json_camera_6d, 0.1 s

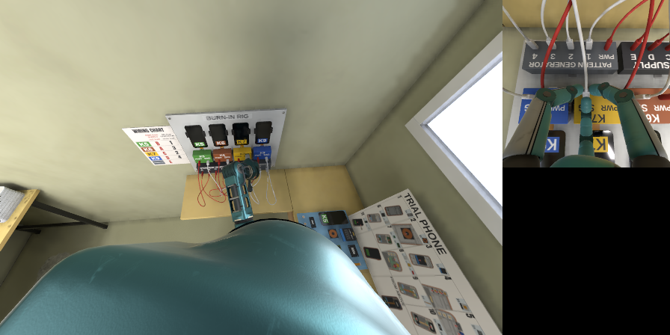R -19 -23 852, -7 -29 95, -89 -41 -19, 13, tips 0 -14 152, 12 7 152, -14 8 152. Base. Head 22 57. Camera 909, 0 -54 -84
{"arm": {"position": [-0.019, -0.023, 0.852], "rotation": [-0.449, 0.863, 0.233, -0.891, -0.413, -0.188], "gripper": 0.013, "thumb": [0.000, -0.014, 0.152], "index": [0.012, 0.007, 0.152], "middle": [-0.014, 0.008, 0.152]}, "base": [0.000, 0.000, 0.000], "head": [0.383, 1.000]}

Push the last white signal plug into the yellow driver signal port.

{"arm": {"position": [-0.020, -0.025, 0.854], "rotation": [-0.449, 0.863, 0.233, -0.891, -0.413, -0.188], "gripper": 0.000, "thumb": [0.000, -0.004, 0.147], "index": [-0.001, -0.001, 0.144], "middle": [-0.003, 0.002, 0.146]}, "base": [0.000, 0.000, 0.000], "head": [0.382, 1.000]}
